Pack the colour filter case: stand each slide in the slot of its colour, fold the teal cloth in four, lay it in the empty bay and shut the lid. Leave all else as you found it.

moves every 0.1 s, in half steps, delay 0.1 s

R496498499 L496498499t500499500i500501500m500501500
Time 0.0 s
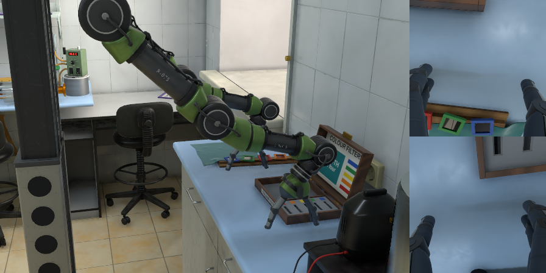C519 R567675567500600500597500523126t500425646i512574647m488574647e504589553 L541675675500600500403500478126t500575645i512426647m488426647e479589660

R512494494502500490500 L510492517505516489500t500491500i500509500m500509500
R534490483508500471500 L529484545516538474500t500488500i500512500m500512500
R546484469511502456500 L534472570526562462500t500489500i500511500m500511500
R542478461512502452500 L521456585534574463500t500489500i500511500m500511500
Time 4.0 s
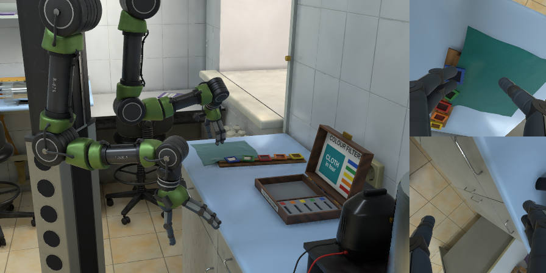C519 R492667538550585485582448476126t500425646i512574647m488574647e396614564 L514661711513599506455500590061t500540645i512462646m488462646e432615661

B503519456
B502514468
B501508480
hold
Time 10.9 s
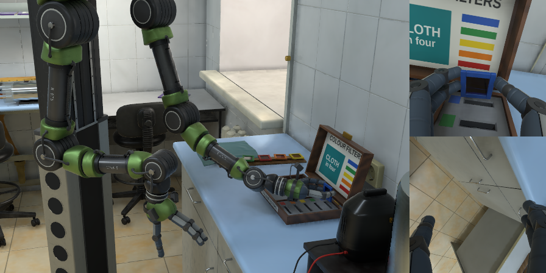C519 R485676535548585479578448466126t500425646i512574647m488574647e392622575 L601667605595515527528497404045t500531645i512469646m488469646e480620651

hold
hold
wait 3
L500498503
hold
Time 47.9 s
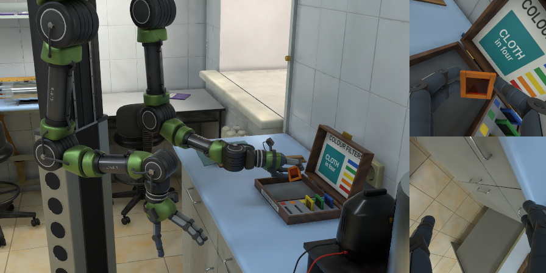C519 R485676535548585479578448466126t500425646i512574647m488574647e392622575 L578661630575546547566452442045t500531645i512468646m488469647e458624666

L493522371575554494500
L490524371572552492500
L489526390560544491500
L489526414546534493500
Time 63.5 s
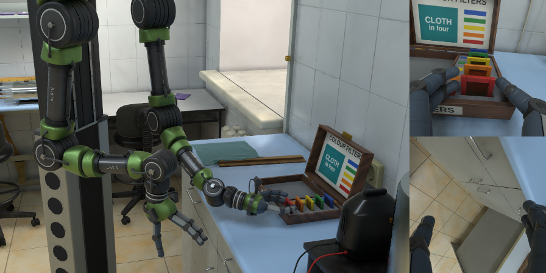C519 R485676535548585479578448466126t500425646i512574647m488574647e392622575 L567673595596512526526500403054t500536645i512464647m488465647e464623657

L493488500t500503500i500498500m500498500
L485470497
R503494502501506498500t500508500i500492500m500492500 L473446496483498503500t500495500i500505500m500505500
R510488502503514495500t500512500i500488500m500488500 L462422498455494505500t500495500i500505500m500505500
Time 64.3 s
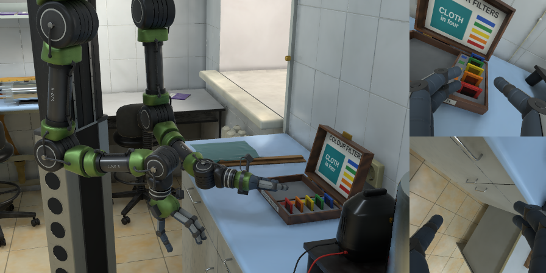C519 R488673535549584475570445455102t500440646i512559647m488559647e393622575 L558658594593529523533462414046t500532645i512469647m488469647e457624666

R522478503507528490500t500512500i500488500m500488500 L431456508402484512500t500497500i500503500m500503500
R522476503507528490500t500511500i500489500m500489500 L431458508402482512500t500497500i500503500
R522474503507528490500t500511500i500489500m500489500 L428460508402482514500t500494499i500505499m500505499
R522474503507528490500t500511500i500488500m500488500 L427462510402480514500t500499500i500501500m500501500
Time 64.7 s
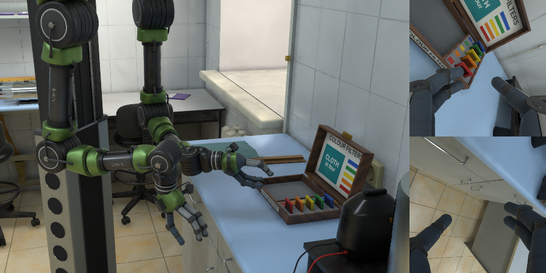C519 R492669536549582470558444441075t500453646i512545647m488545647e395623573 L546650595588546509545423454040t500529645i512472647m488472647e452624674

R520474502506528492500t500512500i500488500m500488500 L426464512404480515500t500501500
R522474503507528493500t500512500i500488500m500488500 L426466512404480518500
R523474502507528493500t500504499i500497499m500497499 L423468512406480522500
R523470502508528496500t500515496i500488497m500488497 L420470513407480525500
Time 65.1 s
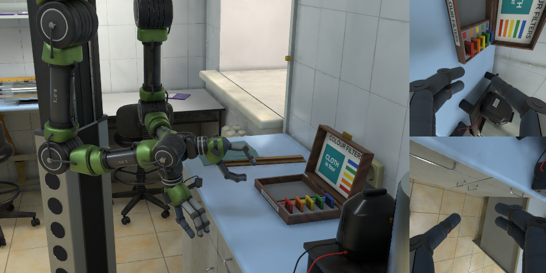C519 R496664536547581465544444430048t500467646i512532647m488532647e397623572 L532644596583554488555417510039t500529645i512473646m488473646e451623682

R523468502510526500500t500504499i500497499m500497499 L419472511406478529500
R523466502510526500500t500515496i500488498m500488498 L417474510408478533500
R523468502512526501500t500498501i500502501m500502501 L415476509410476537500
R523466502510526500500t500496502 L413476505411478540500
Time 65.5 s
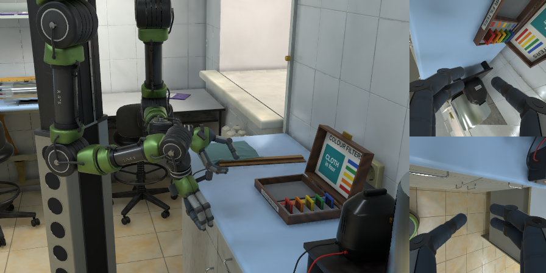C519 R501659536541583462531448420029t500478643i512524645m488524645e403624570 L518639597576555466563449558039t500529645i512472646m488473646e452622690

R520470502510522500500 L410474503412476546500
R516474501507516500500i500502501m500502501 L407472501414478550500
R512480501506512502500 L404466501416476553500
R507482500505510503500 L403462503417474556500
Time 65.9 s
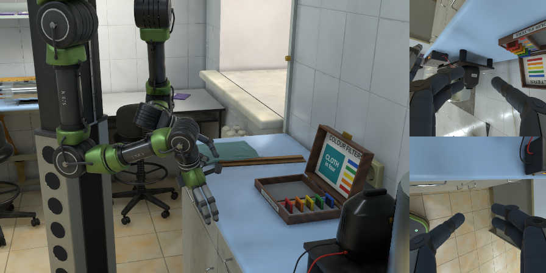C519 R504654536536585462520453414039t500472646i512528646m488528646e409624568 L502635597568551447559505580039t500529645i512472646m488473646e456620697

R507484500505510503500 L414464503429476553500
R507482500503510502500 L432472506446480543500
R506486502503508502500 L456482503467488530500
L476490503
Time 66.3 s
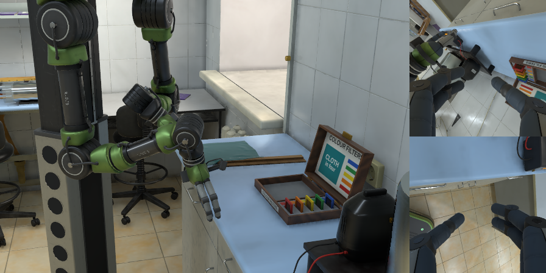C519 R506651536532587462516455412040t500471646i512528647m488528647e413624567 L488629598562545436539552576039t500529645i512472646m488473646e461618701

L490496500
L496498499499500502500
hold
hold
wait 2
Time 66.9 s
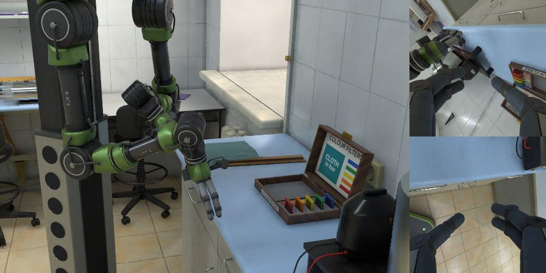C519 R506651536531587462515456411040t500471646i512528647m488528647e414624566 L486628598561546435536558574039t500529645i512472646m488473646e462618702

R497498500 L498500499
L497500498
R494498501
hold
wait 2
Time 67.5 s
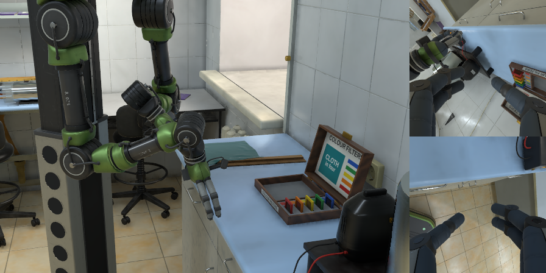C519 R506651536531587462515456411040t500471646i512528647m488528647e414624566 L486628598561546435536557574039t500529645i512472646m488473646e462618701

B500501501
B498505508
B495512523
R499498504 B491520539
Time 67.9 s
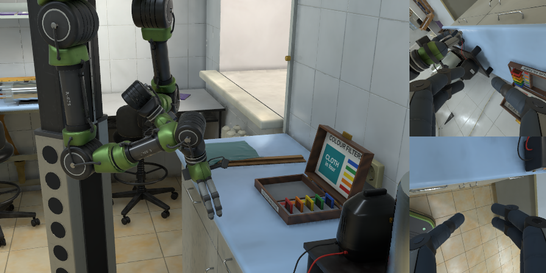C519 R507651539532587463516456412040t500471646i512528647m488528647e414624567 L487628599562546436534557574039t500529645i512472646m488473646e462618702

B488528552
B485533562
B483536569
B483537571
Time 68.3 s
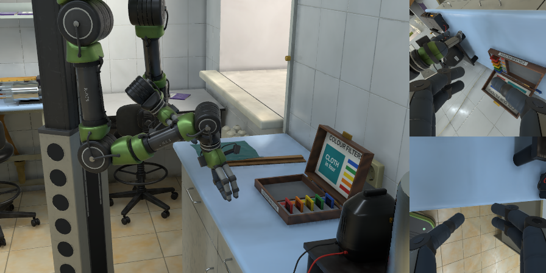C519 R520651569538587468531456416040t500471646i512528647m488528647e422624579 L489628626572546447522557579039t500529645i512472646m488473646e450618721

B484535568
B485531561
B488526550
B491519537
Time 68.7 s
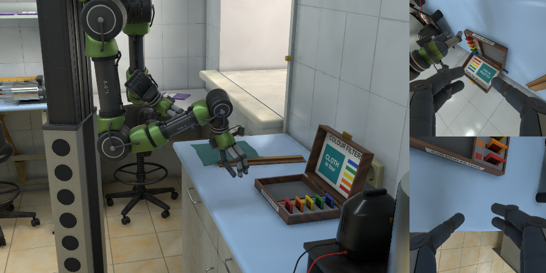C519 R528651607543587476546456423040t500471646i512528647m488528647e431624598 L487628657580545462506558581039t500529645i512472646m488473646e429618742

B495511521
B499505510
B501508513
B501517528
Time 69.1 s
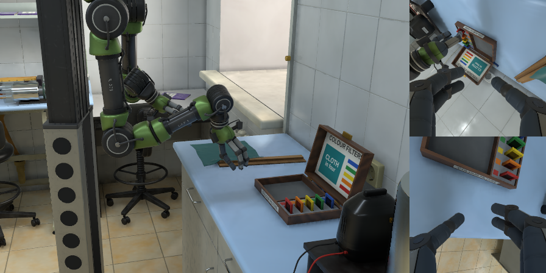C519 R528651618545587479551456426040t500471646i512528647m488528647e433624606 L485628665583545467501558582039t500529645i512472646m488473646e420618749

B500527545
B500534558
B499539566
L494498508498500499500 B499542569
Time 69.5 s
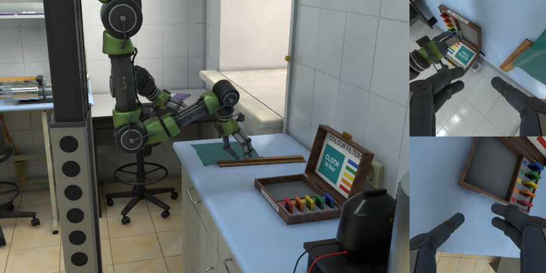C519 R534651647547587486561456434040t500471646i512528647m488528647e439624619 L484628688586546479489557581039t500529645i512472646m488473646e409618760

B499541568
L497498490 B499537563
B499531554
B500523542
